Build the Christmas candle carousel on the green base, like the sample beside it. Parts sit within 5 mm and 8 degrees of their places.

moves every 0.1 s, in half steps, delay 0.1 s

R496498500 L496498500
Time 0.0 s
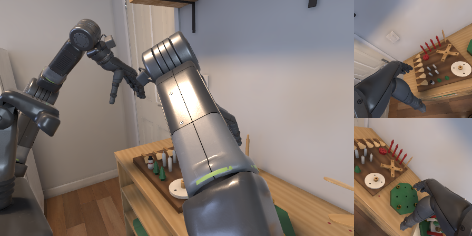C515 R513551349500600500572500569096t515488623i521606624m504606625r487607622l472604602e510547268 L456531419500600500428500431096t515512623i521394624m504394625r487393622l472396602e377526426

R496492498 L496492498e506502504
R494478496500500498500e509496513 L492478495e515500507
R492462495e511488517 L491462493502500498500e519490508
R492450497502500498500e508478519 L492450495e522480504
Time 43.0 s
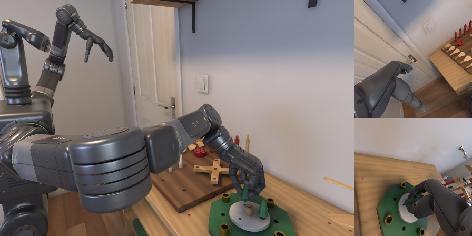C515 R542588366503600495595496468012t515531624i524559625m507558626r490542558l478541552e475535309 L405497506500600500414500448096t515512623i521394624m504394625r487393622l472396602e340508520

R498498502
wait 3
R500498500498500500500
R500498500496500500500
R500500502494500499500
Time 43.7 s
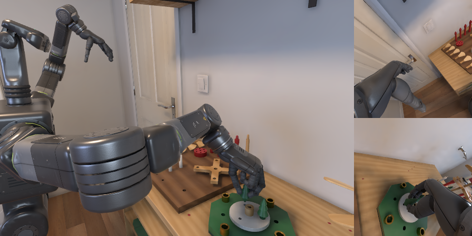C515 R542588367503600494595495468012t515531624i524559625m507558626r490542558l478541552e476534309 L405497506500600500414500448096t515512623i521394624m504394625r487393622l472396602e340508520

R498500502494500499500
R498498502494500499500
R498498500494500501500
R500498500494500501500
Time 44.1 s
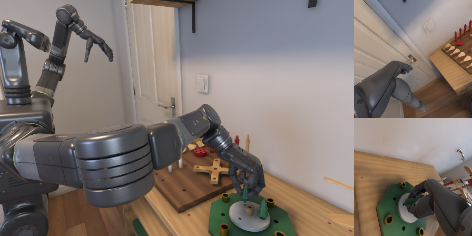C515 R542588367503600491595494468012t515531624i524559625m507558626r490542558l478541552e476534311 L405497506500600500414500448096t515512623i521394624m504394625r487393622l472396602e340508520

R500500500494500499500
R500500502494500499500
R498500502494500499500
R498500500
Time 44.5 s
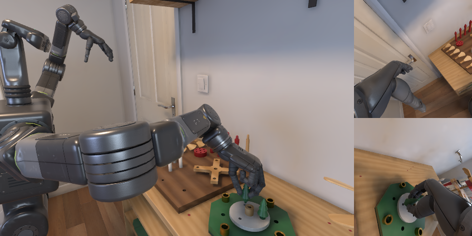C515 R542588367503599486595493469012t515531624i524559625m507558626r490542558l478541552e478533313 L405497506500600500414500448096t515512623i521394624m504394625r487393622l472396602e340508520

R498504500496500500500
R500506500
R500508500
R500510500
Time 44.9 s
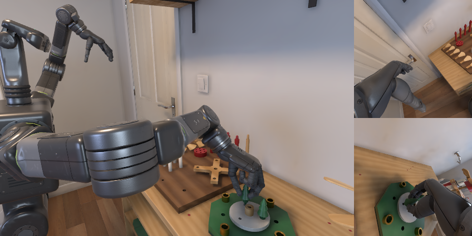C515 R542589367503599483595492469012t515531624i524559625m507558626r490542558l478541552e478533313 L405497506500600500414500448096t515512623i521394624m504394625r487393622l472396602e340508520

R498512500t502506498
hold
R498506498t502507498i499497499
Rt501508498i499496499m500496498
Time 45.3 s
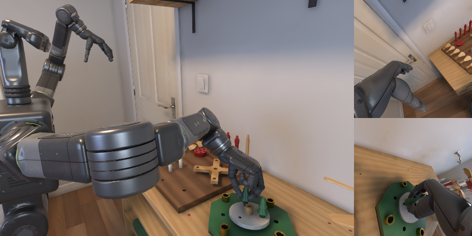C515 R542591367503599484595492469012t516532624i524559625m506558626r490542558l478541552e478534314 L405497506500600500414500448096t515512623i521394624m504394625r487393622l472396602e340508520

Ri499495499r500500499l500500499
Rr500501499
R498498498r500501498
R498490498
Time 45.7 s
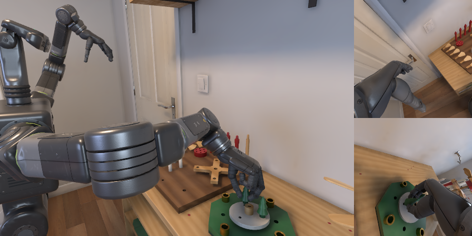C515 R542591367503599484595492469012t516532624i524559625m507558626r490542557l478541552e478534314 L405497506500600500414500448096t515512623i521394624m504394625r487393622l472396602e340508521

R500484500
R500482500t501506499i499496499m500497499
R498486500r500500501l501500501
Rr500499502e498492500
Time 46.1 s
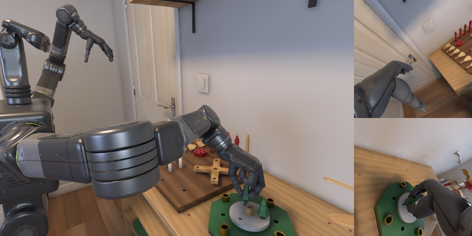C515 R542588367503599484595492469012t516532624i524560626m507558626r490543556l478541551e478533313 L405497506500600500414500448096t515512623i521394624m504394625r487393622l472396602e340508520

hold
R500498502
hold
R500500500502500500500
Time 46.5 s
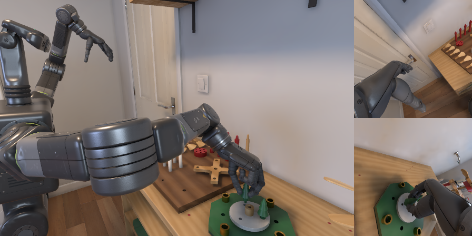C515 R542588367503599484595492469012t516532624i524560626m507558626r490542558l479541552e478532313 L405497506500600500414500448096t515512623i521394624m504394625r487393622l472396602e340508520

R498500498504500500500
R498500498506500501500
R498500498508500501500
R498504500
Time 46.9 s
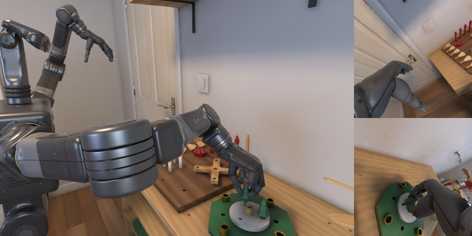C515 R542588367503599487595493469012t516532624i524560626m507558626r490542558l479541552e477533312 L405497506500600500414500448096t515512623i521394624m504394625r487393622l472396602e340508520

R498508500
hold
hold
hold
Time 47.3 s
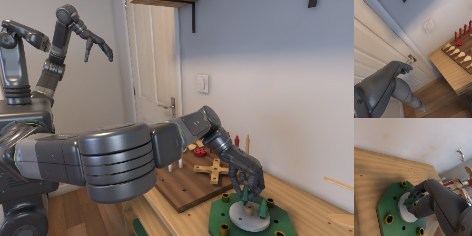C515 R542590367502599488595494468012t516532624i524560626m507558626r490542558l479541552e477534312 L405497506500600500414500448096t515512623i521394624m504394625r487393622l472396602e340508520

R498502500
R498504500500500498500
R498508500
R498508500
hold
